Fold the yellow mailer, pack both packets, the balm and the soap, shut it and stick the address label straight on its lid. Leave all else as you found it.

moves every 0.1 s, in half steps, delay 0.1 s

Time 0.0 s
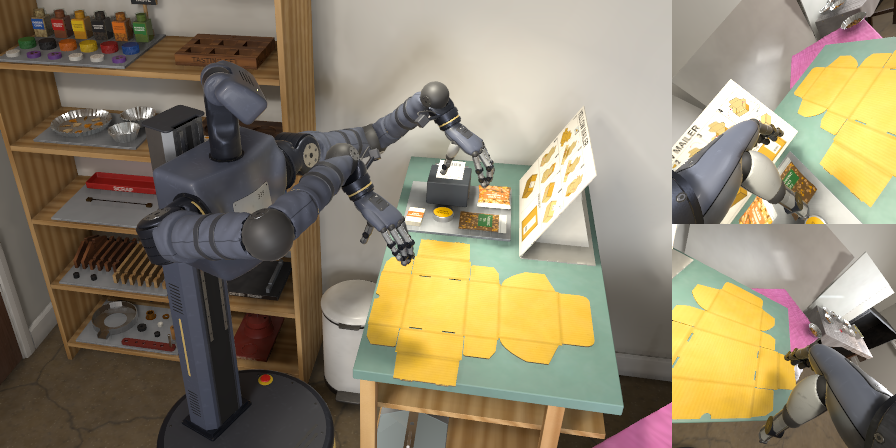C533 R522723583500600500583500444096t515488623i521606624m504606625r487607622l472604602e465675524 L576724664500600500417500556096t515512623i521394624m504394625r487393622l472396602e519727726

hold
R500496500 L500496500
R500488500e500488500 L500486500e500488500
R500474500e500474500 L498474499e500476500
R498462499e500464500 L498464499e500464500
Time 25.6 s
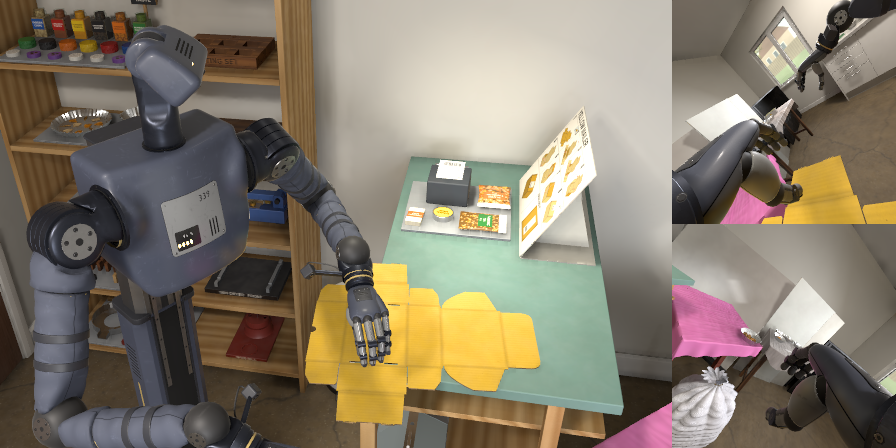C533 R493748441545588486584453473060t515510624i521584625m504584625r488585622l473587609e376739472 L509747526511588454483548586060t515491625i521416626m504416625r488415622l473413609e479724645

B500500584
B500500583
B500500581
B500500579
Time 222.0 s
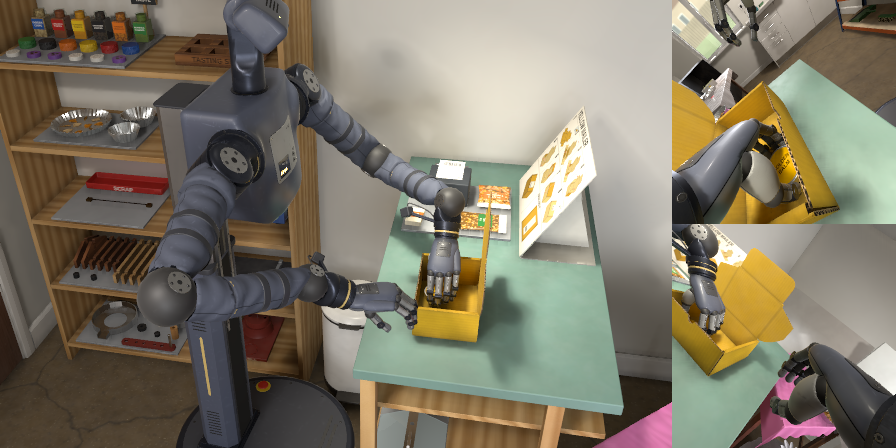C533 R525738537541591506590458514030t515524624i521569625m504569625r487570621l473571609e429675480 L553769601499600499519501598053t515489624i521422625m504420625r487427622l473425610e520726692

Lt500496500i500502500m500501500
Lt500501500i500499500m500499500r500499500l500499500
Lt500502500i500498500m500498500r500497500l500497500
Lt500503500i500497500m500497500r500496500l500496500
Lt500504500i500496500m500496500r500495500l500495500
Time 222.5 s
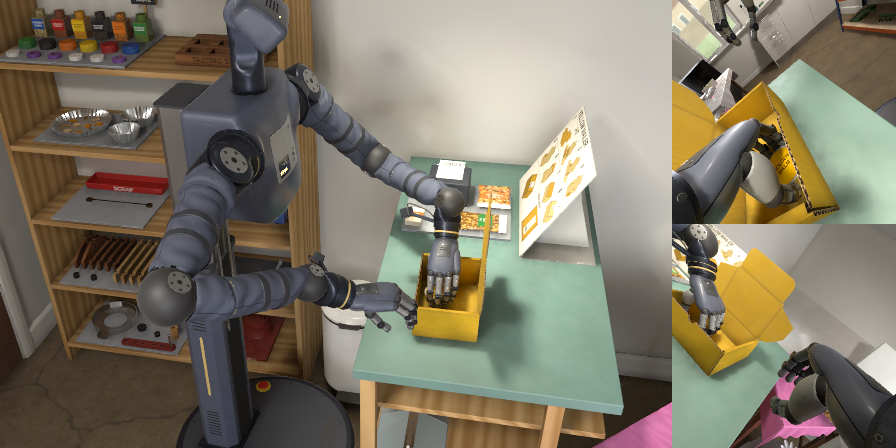C533 R525738538542591506590458514030t515524624i521569625m504569625r487570621l473571609e429675480 L553769601499600499519501598057t515491624i521420625m504418625r487425622l473423610e520726692

Lt500506500i500491500m500493500r500486500l500490500
Lt500504500i500493500l500491500
Lt500502500m500496500l500494499
Ll500496499
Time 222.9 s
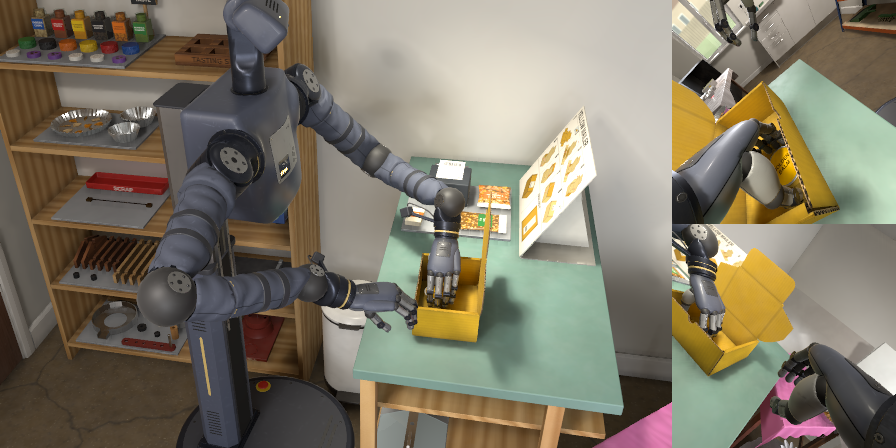C533 R525738538542591506590458514030t515524624i521569625m504569625r487570621l473571609e429675480 L553769601499600499519501598070t515496624i521411625m504412625r487412622l473412610e520726692

Lt500499500
hold
hold
L498454500t500508500i500492500m500492500r500492500l500493497
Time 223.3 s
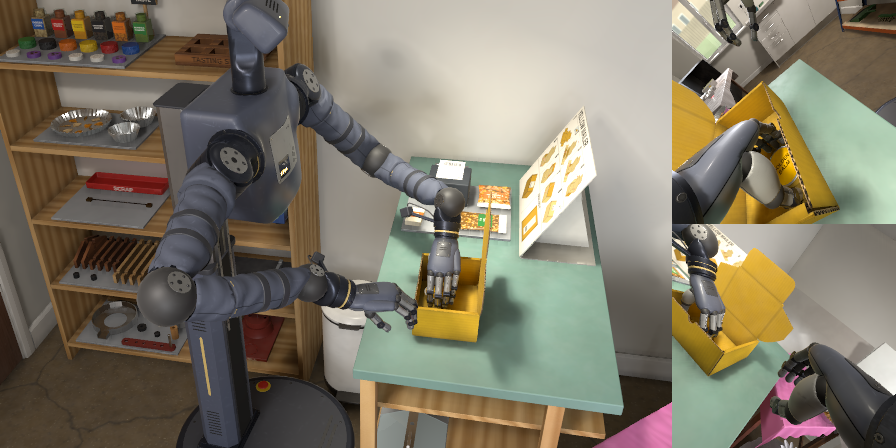C533 R525738538542591506590458514030t515524624i521569625m504569625r487570621l473571609e429675480 L553769601499600499519501598070t515496624i521411625m504411625r487410622l473409609e520726692

L496408502t500510500i500489500m500489500r500489500l500492496
L496390508m500491500l500492497
L495402520l499495498
L498434554
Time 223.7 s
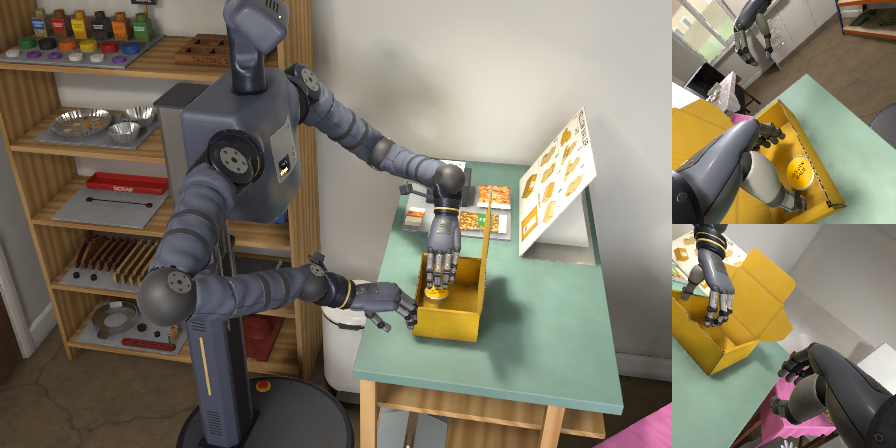C533 R525738538542591506590458514030t515524624i521569625m504569625r487570621l473571609e429675480 L552751602500600499519501598090t515506624i522400625m504401625r487400622l473402606e524722693

L498466590
L497486608
L499492610
L499494608500500500500
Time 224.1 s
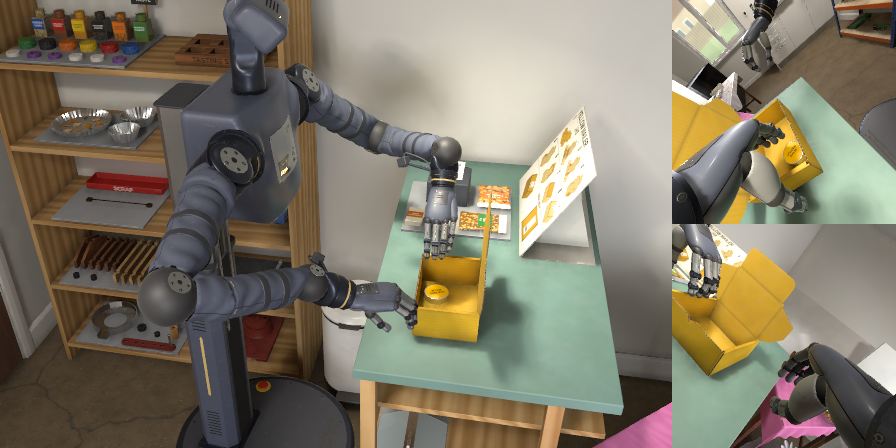C533 R525738538541591507590458514030t515524624i521569625m504569625r487570621l473571609e429675480 L552744618500600499519501598091t515506624i521400625m504401625r487400622l472400605e522716708

L499494608
L495492608500502500500
L495494608500504502500
L493494610502506502500
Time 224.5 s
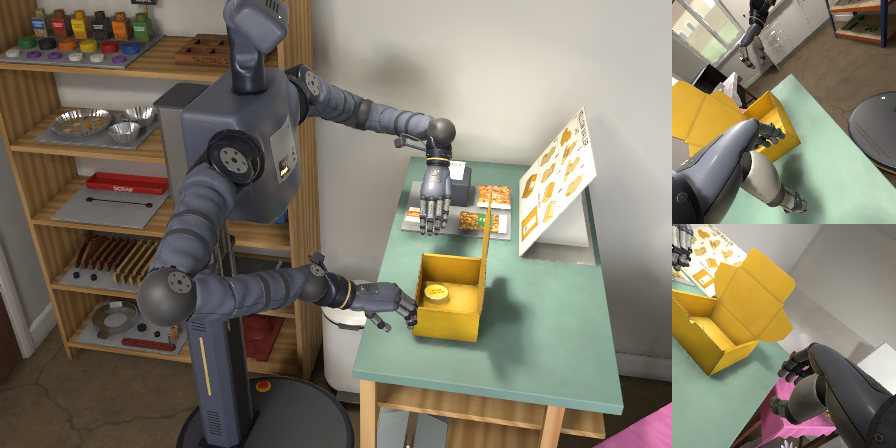C533 R525738537542591507590458514030t515524624i521569625m504569625r487570621l473571609e429675479 L552742642500600498519502598091t515506624i521400625m504401625r487400622l472400605e511707727

L491494610502506500500
L491494608502506500500
L491496608500506502500
L491496610500506502500
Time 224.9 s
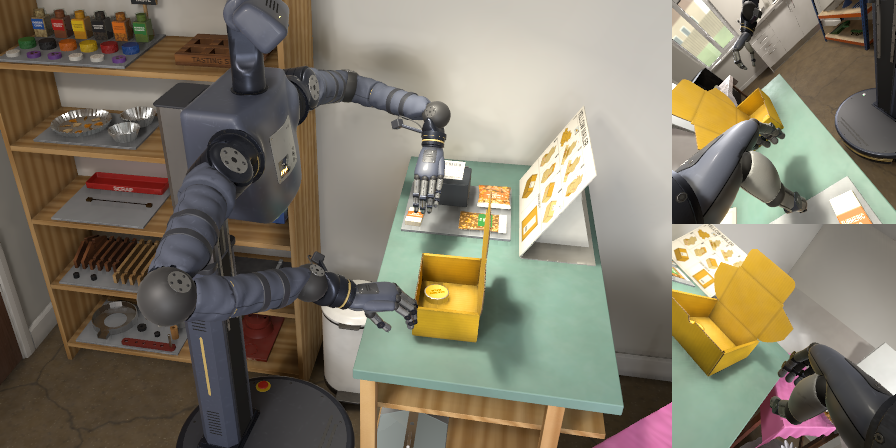C533 R525738538542591507590458514030t515524624i521569625m504569625r487570621l473571609e429675480 L550741668500600499524501597091t515506624i521400625m504400625r487400622l472400605e501691741

L491500604502506500500
L494524578502506500500
L496546548
L497538524500502500500
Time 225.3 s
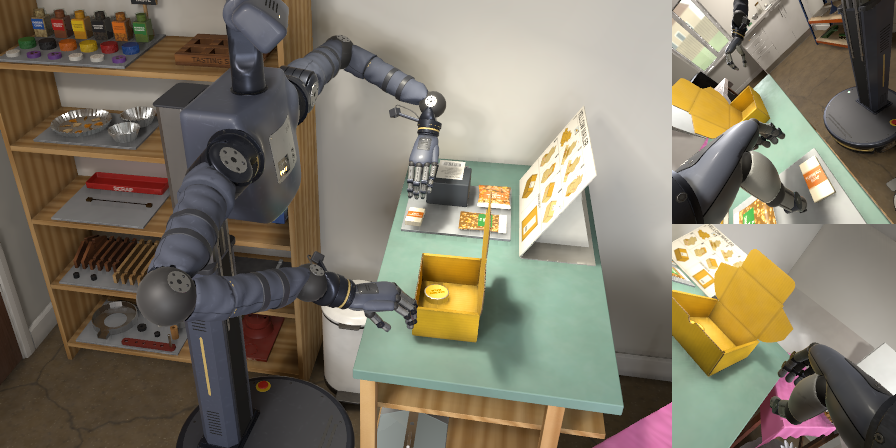C533 R525738538542591506590458514030t515524624i521569625m504569625r487570621l473571609e429675480 L548744688499600499528501596091t515506624i521400625m504401625r487400622l472400605e496669747

hold
hold
hold
hold
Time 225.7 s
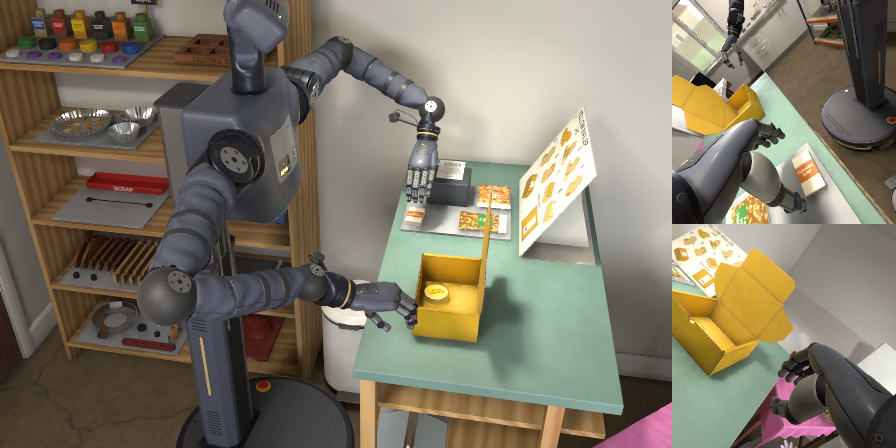C533 R525738538541591506590458514030t515524624i521569625m504569625r487570621l473571609e429675479 L548747690500600499529501596091t515506624i521400625m504400625r487400622l472400605e496670747

hold
L498530496500498500500
L496558494500496500500
L496574496
